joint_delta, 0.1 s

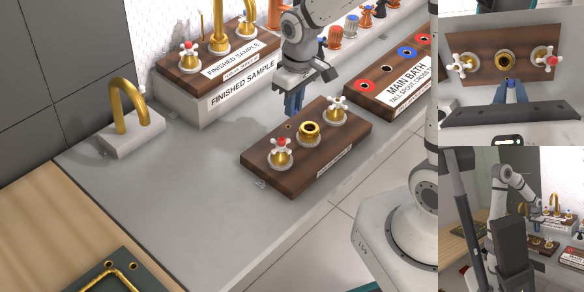R joints 72 12 127 0 41 -7, 179 -369 110, 0 1 -100, 91 42 1, 18. Torso joints 433. Base. Camera 620 414 894, -22 -67 -71, -94 34 -3

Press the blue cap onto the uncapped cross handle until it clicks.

R583483510493508423482 B500500500
